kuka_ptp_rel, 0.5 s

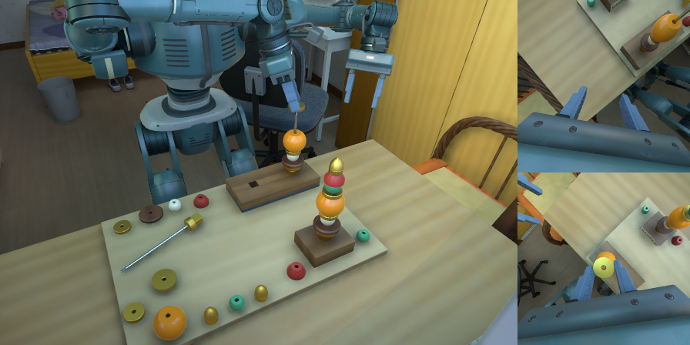R joints 116 1 -96 105 -80 65 45, 333 138 1029, 18 29 -94, 86 -51 1, 37. L joints 125 111 -113 133 -81 83 -25, 306 357 969, 27 -32 -91, -77 -64 0, 59. Torso joints 361. Base. Camera 958 -255 1404, -71 34 -62, 44 90 0

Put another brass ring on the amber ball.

R: PTP_REL {A1 -3.40, A2 -1.46, A3 -4.67, A4 1.50, A5 -5.89, A6 -4.04, A7 3.33}
R: GRIP(25.7)
